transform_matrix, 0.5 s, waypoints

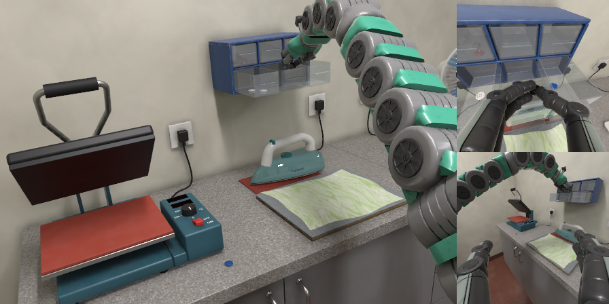R 314 -297 301, 77 64 -7, 64 -77 5, 126, tips 0 -75 146, 12 74 147, -12 74 147. L 875 -165 417, 79 -35 -51, -41 -91 0, 2, tips 0 13 145, 12 -4 145, -12 -7 146. Camera 53 656 576, 78 -52 -35, -58 -81 -9
right matrix: 0.020 0.642 0.767 0.314 0.086 -0.765 0.638 -0.297 0.996 0.053 -0.071 0.301; gripper: 0.126; thumb: 0.000 -0.075 0.146; index: 0.012 0.074 0.147; middle: -0.012 0.074 0.147
left matrix: 0.462 -0.409 0.787 0.875 -0.207 -0.912 -0.353 -0.165 0.863 0.000 -0.506 0.417; gripper: 0.002; thumb: 0.000 0.013 0.145; index: 0.012 -0.004 0.145; middle: -0.012 -0.007 0.146

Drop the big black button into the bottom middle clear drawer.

right matrix: 0.020 0.643 0.766 0.314 0.086 -0.764 0.639 -0.297 0.996 0.053 -0.070 0.301
left matrix: 0.457 -0.407 0.791 0.881 -0.205 -0.913 -0.352 -0.165 0.865 -0.001 -0.501 0.409; gripper: 0.000; thumb: 0.000 0.010 0.144; index: 0.012 -0.002 0.145; middle: -0.012 -0.005 0.145
